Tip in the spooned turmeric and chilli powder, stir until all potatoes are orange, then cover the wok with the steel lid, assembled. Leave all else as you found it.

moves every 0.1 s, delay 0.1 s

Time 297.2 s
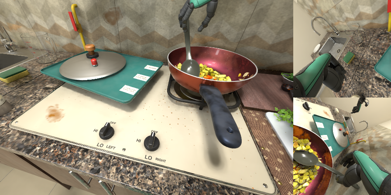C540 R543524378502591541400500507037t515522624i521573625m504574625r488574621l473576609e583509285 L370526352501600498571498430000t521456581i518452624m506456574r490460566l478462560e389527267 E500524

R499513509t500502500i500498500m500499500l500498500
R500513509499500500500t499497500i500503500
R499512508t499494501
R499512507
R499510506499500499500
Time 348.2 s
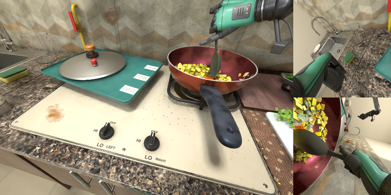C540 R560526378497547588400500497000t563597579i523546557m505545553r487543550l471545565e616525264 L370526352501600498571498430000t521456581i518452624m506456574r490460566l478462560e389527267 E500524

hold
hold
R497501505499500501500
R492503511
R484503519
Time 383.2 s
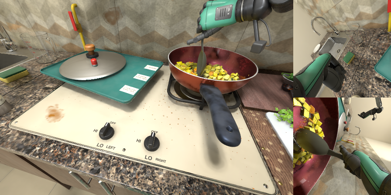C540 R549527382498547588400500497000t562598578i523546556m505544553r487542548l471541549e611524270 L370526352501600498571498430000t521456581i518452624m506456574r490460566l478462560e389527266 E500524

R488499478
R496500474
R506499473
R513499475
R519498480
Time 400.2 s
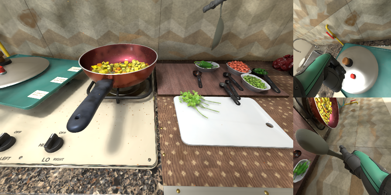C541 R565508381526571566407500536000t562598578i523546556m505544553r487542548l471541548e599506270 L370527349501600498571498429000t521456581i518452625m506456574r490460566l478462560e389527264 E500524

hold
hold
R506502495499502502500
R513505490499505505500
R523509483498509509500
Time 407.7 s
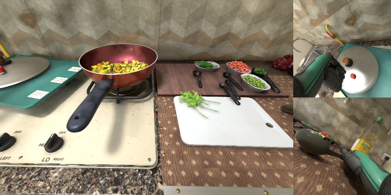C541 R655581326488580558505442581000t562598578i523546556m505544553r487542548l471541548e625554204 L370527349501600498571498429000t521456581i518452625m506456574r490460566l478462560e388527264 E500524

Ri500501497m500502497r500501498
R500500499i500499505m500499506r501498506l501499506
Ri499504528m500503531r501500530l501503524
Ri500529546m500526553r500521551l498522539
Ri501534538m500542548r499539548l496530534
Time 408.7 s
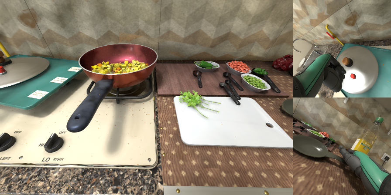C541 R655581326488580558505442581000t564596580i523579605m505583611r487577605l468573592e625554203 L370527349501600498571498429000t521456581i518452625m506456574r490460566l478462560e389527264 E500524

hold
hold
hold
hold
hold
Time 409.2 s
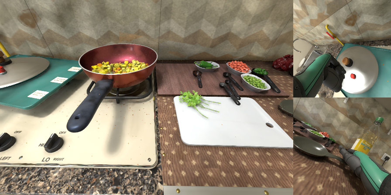C541 R655581326488580558505442581000t564596580i523581604m505584611r487578606l468569591e625554204 L370527349501600498571498429000t521456581i518452625m506456574r490460566l478462560e388527264 E500524

hold
hold
hold
hold
hold
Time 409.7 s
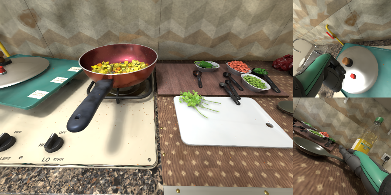C541 R655581326488580558505442581000t564596580i523581604m505584611r487578606l468569591e625554204 L370527349501600498571498429000t521456581i518452625m506456574r490460566l478462560e388527264 E500524

Lt500500502i499497501m500500501
Lt499502517i499482504m499499511
Lt496519538i501463504m499489532
Lt495542540i503457501m499459546
Lt495551522i505465497m501446535
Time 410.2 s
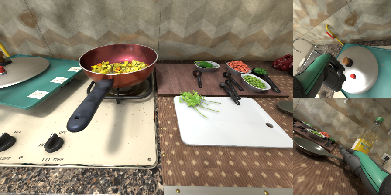C541 R655581326488580558505442581000t564596580i523581604m505584611r487578606l468569591e625554203 L370527349501600498571498429000t520459601i517434629m505455590r490460566l478462560e388527264 E500524

Li505477495m501457515l501499500
Lt499517498i504486497m501474502
Lt500507499
hold
hold
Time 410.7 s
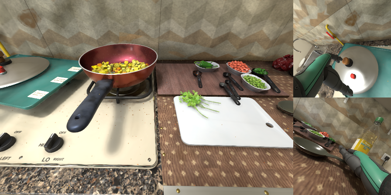C541 R655581326488580558505442581000t564596580i523581604m505584611r487578606l468569591e625554203 L370527349501600498571498429096t515511623i523396625m506395625r490460566l479461560e388527264 E500524

hold
R500498505 L495501505t500491501i500509501m500504500
R500494510 L490503511t500485501i500515501m500510500
R499487512e505486508 L486504517501500500500t500485501i500515501m500512500
R499479509e505484506 L483505520t499488500i500506500m500512500
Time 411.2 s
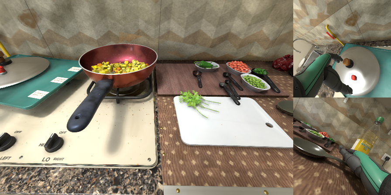C541 R655580328488580558505442581000t564596580i523581604m505584611r487578606l468569591e625553205 L368527351501600498571498430087t516503624i524404625m506399625r490460566l479461560e390527265 E500524

R498472504e504484502 L481504521t499494500i500506500m500511500
R497467498499499499500e502489498 L482504520501500501500t500495500i500504500m500501500
R492465490494499498500 L485504518t501491500i500507500m500502500r500499498l500500498
R487462483490498497500 L488503514t500499500i500501500r500499500l500501500
R481462476487497495500 L493501508t500502500m500504500r500500501
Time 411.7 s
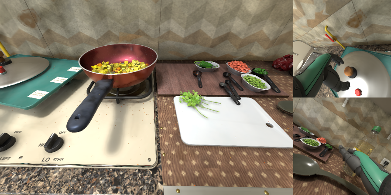C541 R653566328489582556503444583000t564596580i523581604m505584611r487578606l468569591e627546205 L359530361501600499571499429062t515489624i524415625m506410625r490460566l479461559e398520272 E500524

R479463472486497495500 Ll500500501
R478464470484498495500
R479464470484498495500 L500500500501500500500t500501500
R481466473485497495500 L500500500
R483470476487497496500e503495509
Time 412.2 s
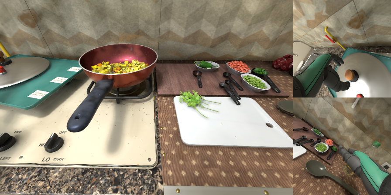C541 R643547314495594533496467594000t564596580i523581604m505584611r487578606l468569591e627541201 L357530363500600500571500429062t515491624i524415625m506414625r490460566l478461560e401518274 E500524

R486478482490498497500e502497510
R491485488493498498500
R495492494
hold
R499500500499500500500
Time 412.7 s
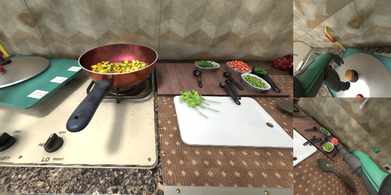C541 R638536305499598518491482598000t564596580i523581604m505584611r487578606l468569591e628538204 L357530363500600500571500429062t515491624i524415625m506414625r490460566l478461560e401518274 E500524

R500500500
hold
hold
hold
hold
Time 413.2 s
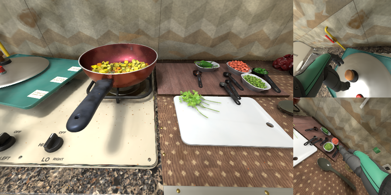C541 R637537305499598517491482598000t564596580i523581604m505584611r487578606l468569591e628538204 L357530363500600500571500429062t515491624i524415625m506414625r490460566l478461560e401518274 E500524

hold
hold
hold
hold
hold
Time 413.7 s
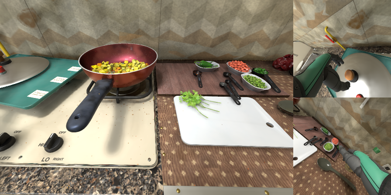C541 R637537305499598518491482598000t564596580i523581604m505584611r487578606l468569591e628538204 L357530363500600500571500429062t515491624i524415625m506414625r490460566l478461560e401518274 E500524

hold
hold
hold
hold
L500507499t500498500i500503500m500502500
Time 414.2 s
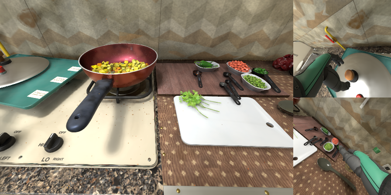C541 R637537305499598518491482598000t564596580i523581604m505584611r487578606l468569591e628538204 L357530363500600500571500429062t515491624i524415625m506414625r490460566l478461560e401518274 E500524

L500515499i500502500m500501500
L499522499t500493500i500504500m500503500r500500498l500500499
L500523499500501500500t499500500i500501500m501500500r500500499l501500500
L500521499t500496500i500503500m500503500l501500499
L500516499t500501500i500501500r500500501l501500500
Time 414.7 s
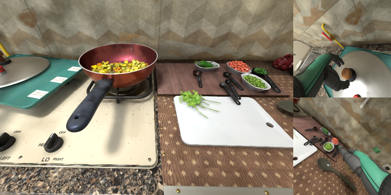C541 R637537305499598518491482598000t564596580i523581604m505584611r487578606l468569591e628538204 L357538363500600500571500429055t515487624i524418625m506416625r490460565l479461559e396525271 E500524

L501509500500500500500m500502500
L500503500t500501500l500500501
hold
hold
hold
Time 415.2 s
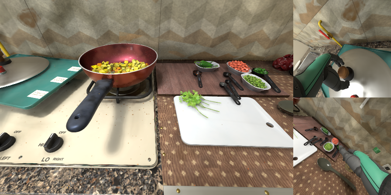C541 R637537305499598518491482598000t564596580i523581604m505584611r487578606l468569591e628538204 L357542363500600500570500429054t515488624i524419625m506418625r490460566l479461560e394529270 E500524

hold
Lt500497500i500503500m500503500
Lt500495500i500505500m500505500
Li500505500m500505500
Lt500496500i500505500m500505500
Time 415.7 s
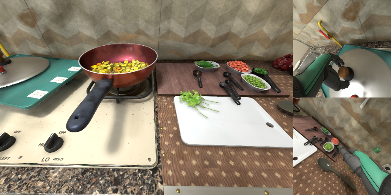C541 R637537305499598518491482598000t564596580i523581604m505584611r487578606l468569591e628538204 L357542363500600500570500429049t515485625i524422625m506421625r490460566l479461560e394529270 E500524

Lt500496500i500505500m500505500
Lt500496500i500505500m500505500
Lt500496500i500504500m500505500
Lt500496500i500499500m500501500
Lt500499500i500499500
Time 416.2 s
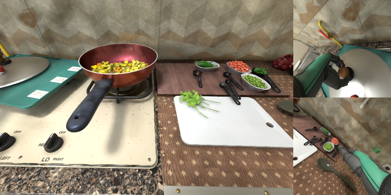C541 R637537305499598518491482598000t564596580i523581604m505584611r487578606l468569591e628538204 L357542363500600500570500429036t515479625i524429625m506428626r490460566l479461560e394529270 E500524

Lt501491498i499505499m500506498r500500499l500500499
Lt501481495i499511498m500511496r500500497l500500497
Lm500511496l501500497
Lt501481495i499510498m499511497r500500497
Lr500500497l501499497
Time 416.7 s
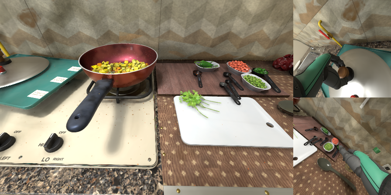C541 R637537305499598518491482598000t564596580i523581604m505584611r487578606l468569591e628538204 L357542363500600500570500429033t515477624i524430625m507429625r490460564l479461557e394529270 E500524

Lt501481495m500511497
Lt502480495i499510498r500500497l500500498
Lm500512496r500500497l500500498
Lt502479494i499511497l500500498
Lt501478494r499499498l500499498
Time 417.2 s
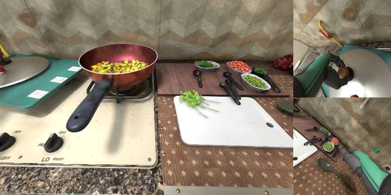C541 R637537305499598518491482598000t564596580i523581604m505584611r487578606l468569591e628538204 L357542363500600500570500429032t515477624i524430625m506429625r491460560l479460554e394529270 E500524

L500498499r499499498
L501491499t502477494l500499499
L502483499t502476493i498511497m499513495r500499499l500499499
L504474500t502474492i498513497m499514495
L507469499r500499499
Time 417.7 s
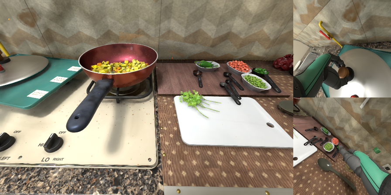C541 R637536305499598517491483598000t564596580i523581604m505584611r487578606l468569591e628538204 L358540362500600500570500429032t515477624i524430625m506429625r490459557l478459552e395527271 E500524

L515468499r500499499
L522470498r500498499
L529472498
L534474498500499500500
L537475498
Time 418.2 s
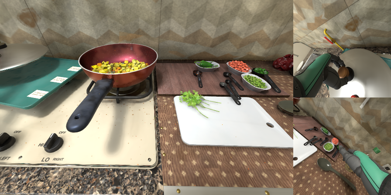C541 R637536305499598518491482598000t564596580i523581604m505584611r487578606l468569591e628538204 L366526362500600500570500429032t515477624i524430625m506430625r490457556l478458551e400520273 E500524

L537476498e509490503
L538478498500501500500e509490504
L540481497e509492505
L542485498500501500500
L543488498500501500500
